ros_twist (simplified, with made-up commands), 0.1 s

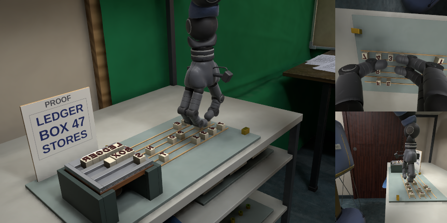R 717 -255 63, 0 -1 -100, -13 99 -1, 16, tips 0 -20 159, 15 18 160, -15 19 160. Base. Camera 125 316 421, 74 -56 -37, -62 -79 -5

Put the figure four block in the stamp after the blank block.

twist: {linear: {x: 0.015, y: -0.109, z: -0.080}, angular: {x: 0.07, y: 0.01, z: 0.01}}
gripper: {position: 0.016}
thumb: {thumb_x: 0.000, thumb_y: 0.000, thumb_z: 0.000}
index: {index_x: 0.000, index_y: 0.000, index_z: 0.000}
middle: {middle_x: 0.000, middle_y: 0.000, middle_z: 0.000}
cmd_vel: {linear: {x: 0.000, y: 0.000}, angular: {z: 0.00}}
